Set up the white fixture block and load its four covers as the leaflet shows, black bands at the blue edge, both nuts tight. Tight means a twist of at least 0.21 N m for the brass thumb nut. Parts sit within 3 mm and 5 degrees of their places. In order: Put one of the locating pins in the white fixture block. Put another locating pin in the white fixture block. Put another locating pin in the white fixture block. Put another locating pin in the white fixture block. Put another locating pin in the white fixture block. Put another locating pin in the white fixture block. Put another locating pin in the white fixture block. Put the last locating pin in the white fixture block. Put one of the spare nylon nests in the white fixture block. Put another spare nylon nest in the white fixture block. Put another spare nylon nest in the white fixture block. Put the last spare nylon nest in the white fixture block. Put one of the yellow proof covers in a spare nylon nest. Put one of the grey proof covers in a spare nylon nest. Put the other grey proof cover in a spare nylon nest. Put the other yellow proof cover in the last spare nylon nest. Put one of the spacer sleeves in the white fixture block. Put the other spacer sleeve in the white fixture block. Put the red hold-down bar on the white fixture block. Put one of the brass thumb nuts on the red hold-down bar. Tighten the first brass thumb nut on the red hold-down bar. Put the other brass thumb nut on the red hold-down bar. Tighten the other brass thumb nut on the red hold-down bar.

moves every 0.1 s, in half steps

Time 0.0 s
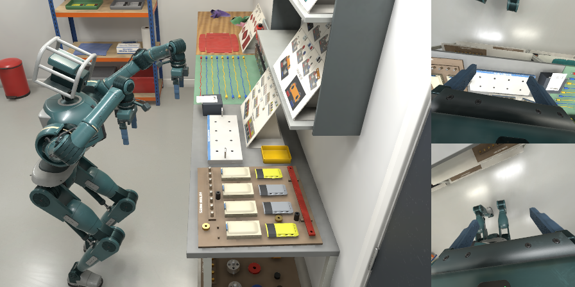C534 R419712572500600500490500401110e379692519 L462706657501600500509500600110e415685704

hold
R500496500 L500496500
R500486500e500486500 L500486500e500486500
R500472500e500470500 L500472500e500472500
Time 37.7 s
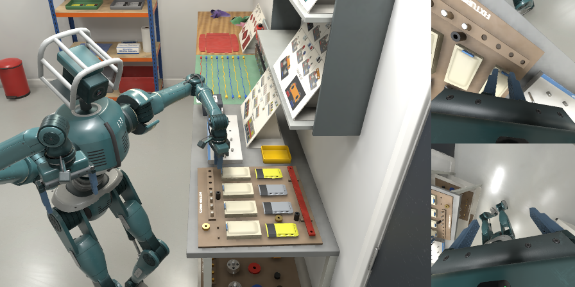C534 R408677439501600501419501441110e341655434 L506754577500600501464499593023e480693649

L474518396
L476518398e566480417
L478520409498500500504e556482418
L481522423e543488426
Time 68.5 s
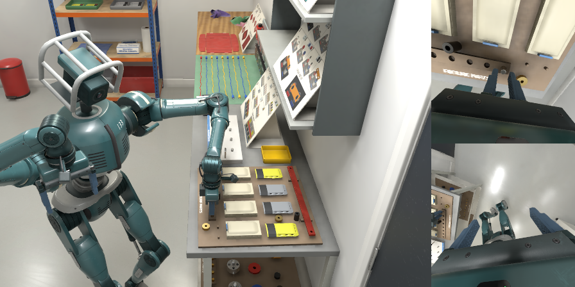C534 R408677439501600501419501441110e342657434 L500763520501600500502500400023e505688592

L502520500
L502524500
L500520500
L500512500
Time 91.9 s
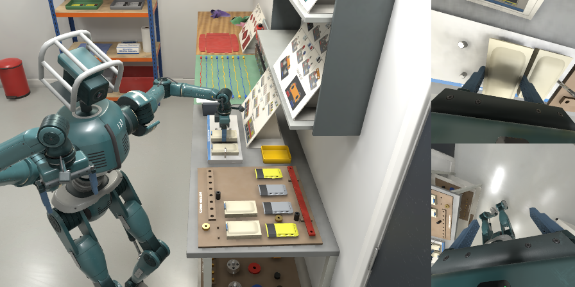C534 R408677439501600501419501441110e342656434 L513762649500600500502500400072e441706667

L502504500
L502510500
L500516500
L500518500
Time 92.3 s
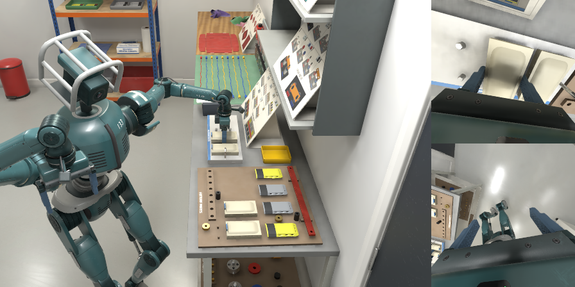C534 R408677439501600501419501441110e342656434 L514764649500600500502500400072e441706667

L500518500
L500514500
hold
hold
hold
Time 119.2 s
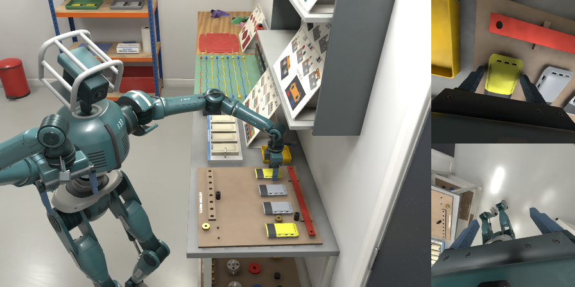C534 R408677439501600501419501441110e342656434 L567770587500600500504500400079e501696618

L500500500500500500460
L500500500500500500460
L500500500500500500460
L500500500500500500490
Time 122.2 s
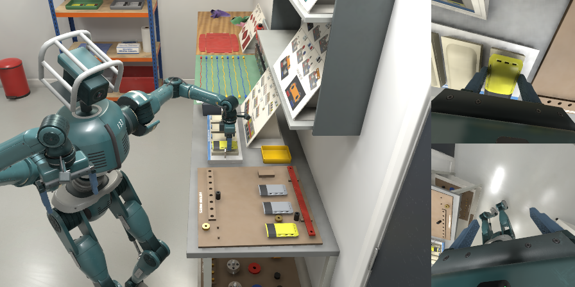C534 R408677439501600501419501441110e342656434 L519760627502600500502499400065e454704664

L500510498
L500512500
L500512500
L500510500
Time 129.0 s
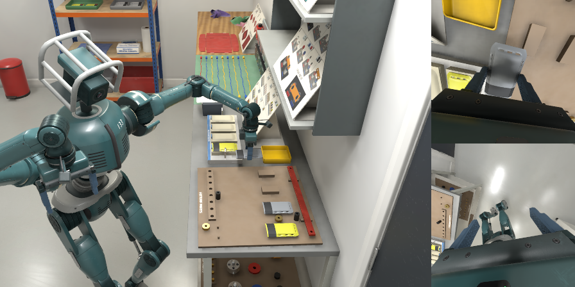C534 R408677439501600501419501441110e342656434 L539753603501600500503499400065e481694648

L448478601
L448478603
L448480601e418538547
L448484599e423538537
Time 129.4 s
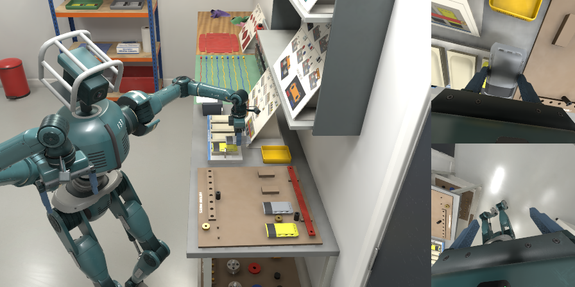C534 R408677439501600501419501441110e342656434 L529749622501600500503500400065e464701660

L448492597500502502500e422538531
L449502595e425530525
L451514593e427524520
L459530578e436518515
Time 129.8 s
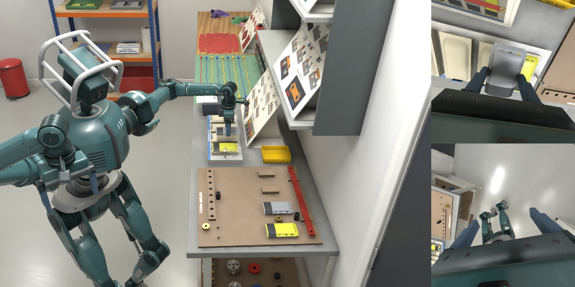C534 R408677439501600501419501441110e342656434 L517750643500600499502499400065e448708665

L471546555502500500500e453514509
L484550532e475510503
L494538513
L498522504
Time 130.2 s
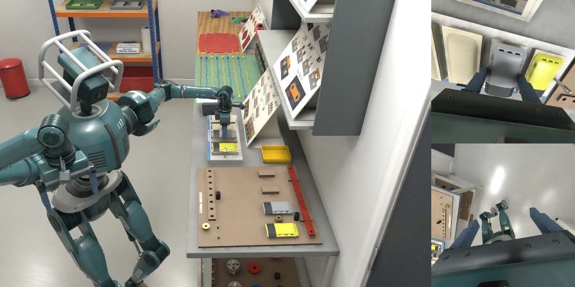C534 R408677439501600501419501441110e342656434 L514759649500600500502500400065e442710666

hold
hold
hold
L500504500498500500500
L498508498496500500500
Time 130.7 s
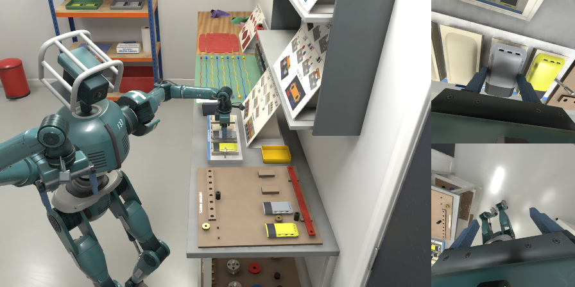C534 R408677439501600501419501441110e342656434 L514760649500600500502500400065e441710666

L498512498496500500500
L500512500
L500510500
L500508500
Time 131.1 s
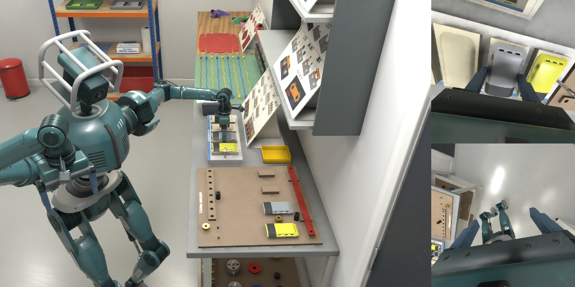C534 R408677439501600501419501441110e342656434 L514762649500600498502498400065e440710666

L500506500
hold
hold
L500504500498500500514
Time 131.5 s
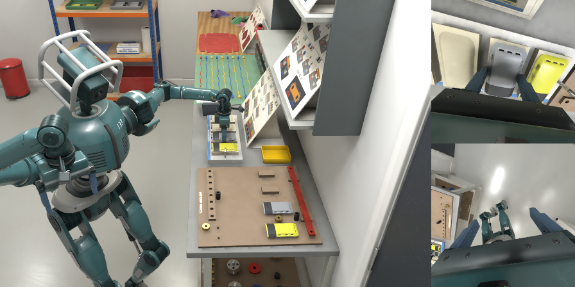C534 R408677439501600501419501441110e342656434 L514763649500600498502498400065e441710666

L500504500498500500509
hold
L500504504500500500500
L500502502
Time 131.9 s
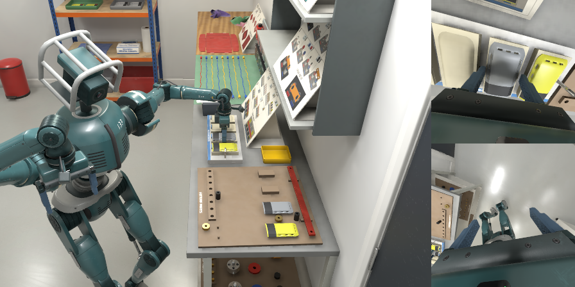C534 R408677439501600501419501441110e342656434 L514763649501600498502498400073e440710666

L500492502
L500478498
L506464483e514498498
L512456463e527498495
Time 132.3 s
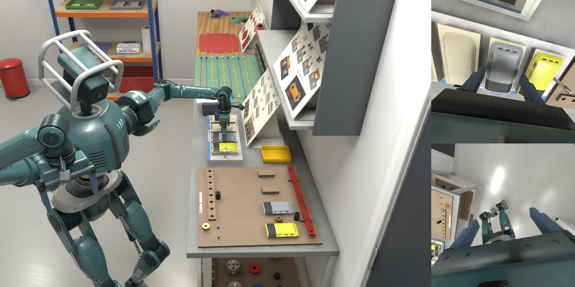C534 R408677439501600501419501441110e342656434 L514760649501600498502498400074e441710666

L522462434e541492493
L527474410500500500504e558482489
L530484397e568476484
L530490395e573474478
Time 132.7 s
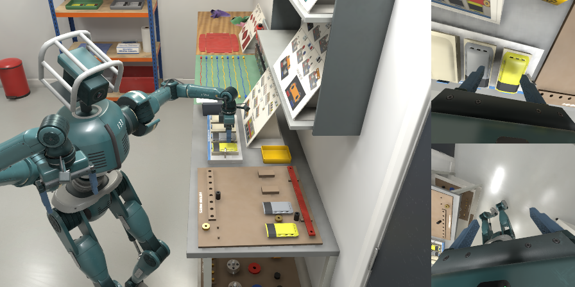C534 R408677439501600501419501441110e342656434 L518753634501600498502498400078e452707664

L532496395500498500497e576472473
L533500393e578466467
L533500393e579464459
L530502395500500500500
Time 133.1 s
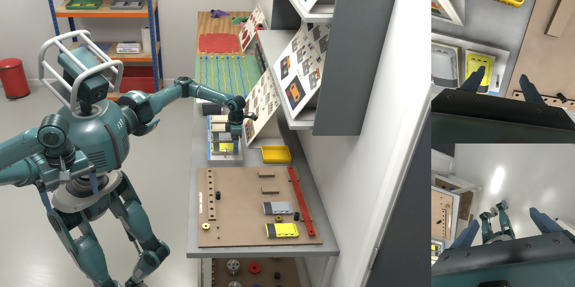C534 R408677439501600501419501441110e342656434 L525752612501600499503499400075e468700657

L532500395
L532502395
L533502393500500500505
L530502395500500500503
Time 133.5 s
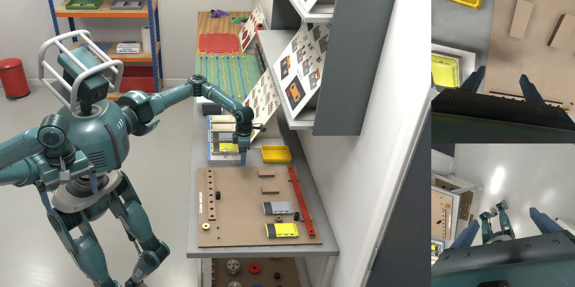C534 R408677439501600501419501441110e342656434 L533752587500600499503499400077e485691644

L530502395
L532502397
L532504397500498500500
L530508399e543482404
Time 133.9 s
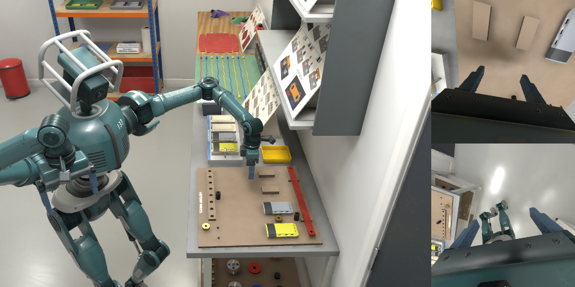C534 R408677439501600501419501441110e342656434 L540753566500600500503500400078e497687626

L530512403
L529516407
L523524422
L519530440
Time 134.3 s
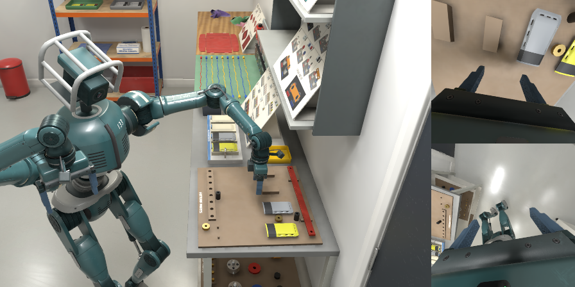C534 R408677439501600501419501441110e342656434 L545755548500600500504500400078e504686606

L512528465
L506522485
L502512496
L500504500
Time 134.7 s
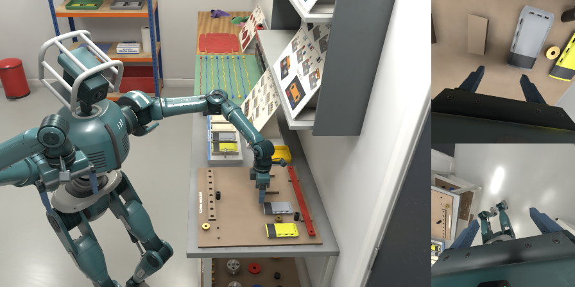C534 R408677439501600501419501441110e342656434 L548761542500600500504500400078e505688601

hold
hold
B501500500
B509503500
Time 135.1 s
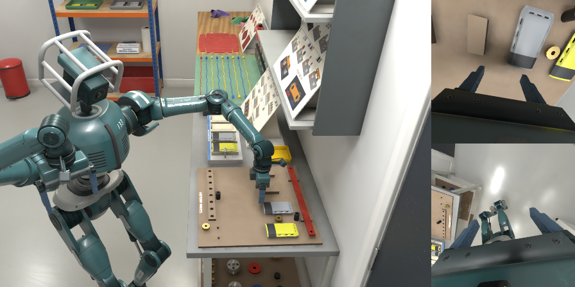C534 R408677439501600501419501441110e342656434 L548761542500600500504500400078e505688601

B524506500
B539510500
R508502497500500502500 B548512500
B547511500
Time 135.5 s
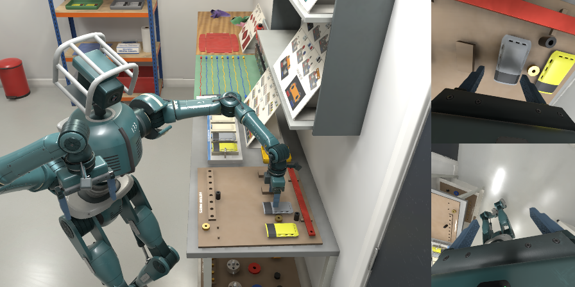C534 R424677432500600500419501441110e355656429 L563761535500600500504500400078e518688596

B536509500
B519505500
hold
R494498503
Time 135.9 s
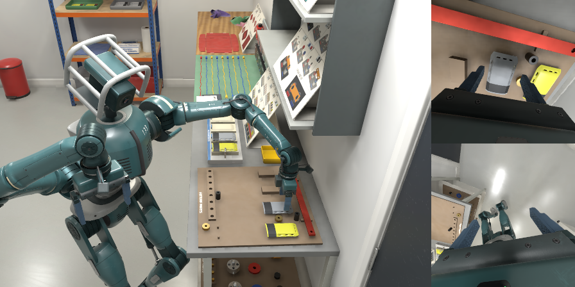C534 R431677429500600501419500441110e365656425 L571761532500600500504500400078e528688591

hold
hold
hold
hold
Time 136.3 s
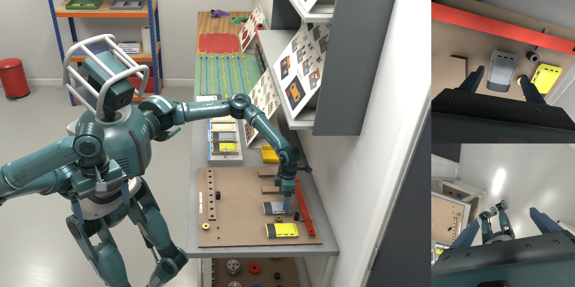C534 R430677430500600500419500441110e364656425 L570761533500600500504500400078e527688592

L498510500
L500522502
L500534502
L500538500
